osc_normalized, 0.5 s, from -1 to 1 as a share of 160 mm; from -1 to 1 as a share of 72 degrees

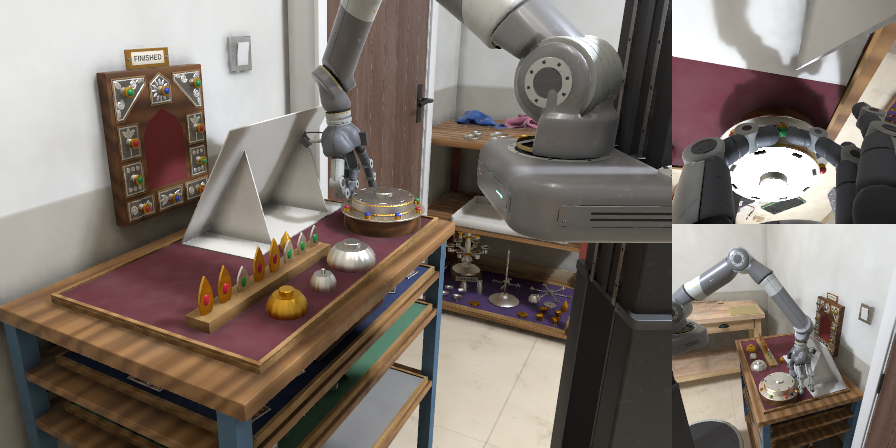R 372 -499 75, -14 -1 -99, -33 -94 6, 8, tips 0 -18 158, 30 95 176, 0 13 160, -30 95 176. Base. Camera 380 871 486, 2 -94 -34, -100 -2 0

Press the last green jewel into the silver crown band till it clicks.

[-0.004, 0.003, -0.069, 0.000, 0.000, 0.000, 1.00, 0.000, 0.000, 0.000, 0.000, 0.000, 0.000, 0.000, 0.000, 0.000, 0.000, 0.000, 0.000, 0.000, 0.000, 0.000]
